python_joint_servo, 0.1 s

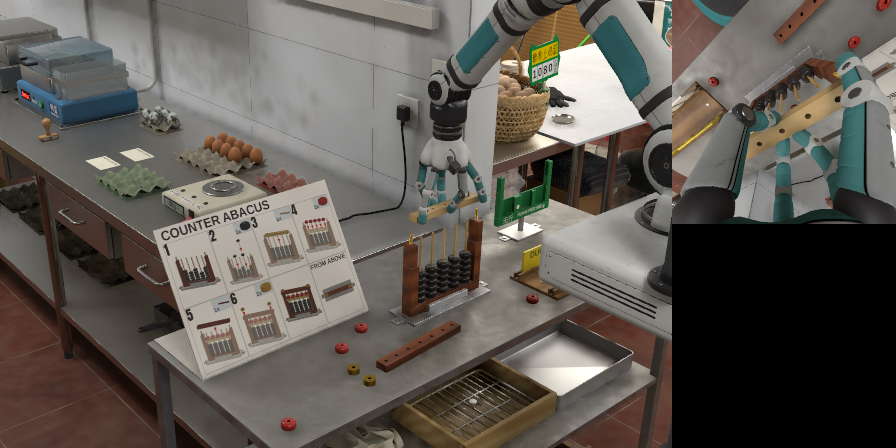R joints 4 40 96 1 44 -6, 625 -32 239, 0 1 -100, 100 3 0, 21, tips 0 -20 146, 89 -29 145, 12 14 145, -11 13 145, -90 -29 145. Torso joints 866. Base. Camera -635 1212 987, 73 -55 -41, -61 -79 0
arm.servo_j([0.061, 0.702, 1.678, 0.013, 0.765, -0.104])
arm.gripper.move(0.021)
arm.move_thumb(0.000, -0.020, 0.146)
arm.move_index(0.089, -0.029, 0.145)
arm.move_middle(0.012, 0.014, 0.145)
arm.move_ring(-0.011, 0.013, 0.145)
arm.move_little(-0.090, -0.029, 0.145)
torso.move(0.866)
base.move(0.000, 0.000, 0.000)

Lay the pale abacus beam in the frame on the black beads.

arm.servo_j([0.070, 0.713, 1.680, 0.006, 0.748, -0.106])
arm.gripper.move(0.005)
arm.move_thumb(0.000, 0.001, 0.132)
arm.move_middle(0.016, 0.001, 0.140)
arm.move_ring(-0.016, -0.003, 0.139)
arm.move_little(-0.089, -0.028, 0.145)
